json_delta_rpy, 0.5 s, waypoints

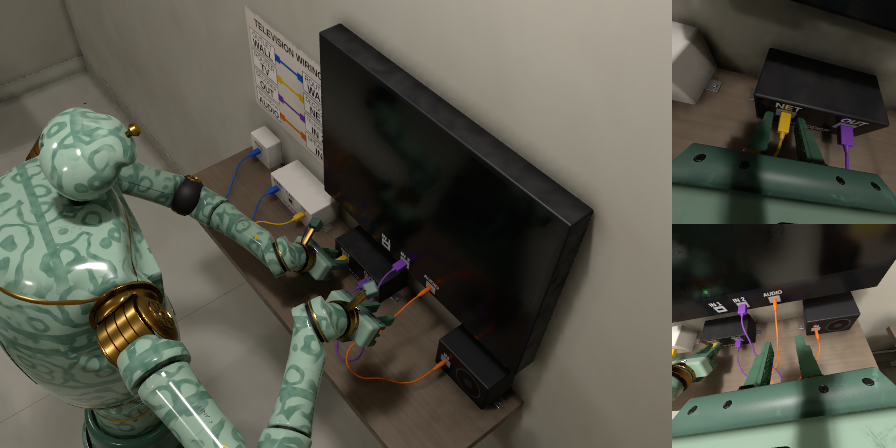R 491 -314 1048, 76 15 -64, 20 -98 0, 31. L 561 -22 854, 76 11 -64, 13 -99 -1, 31. Base. Camera 55 -926 2169, 32 58 -75, 87 -50 -1

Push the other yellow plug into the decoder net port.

{"right": {"position": {"x": 0.0, "y": 0.5, "z": 0.1}, "rotation": {"roll": -0.1, "pitch": 0.0, "yaw": -0.2}}, "left": {"position": {"x": -10.1, "y": -1.4, "z": 17.5}, "rotation": {"roll": -0.2, "pitch": -0.1, "yaw": -0.7}, "grip": 0.32}, "base": {"forward": -0.1, "left": 0.0, "turn_left": 0.0}}
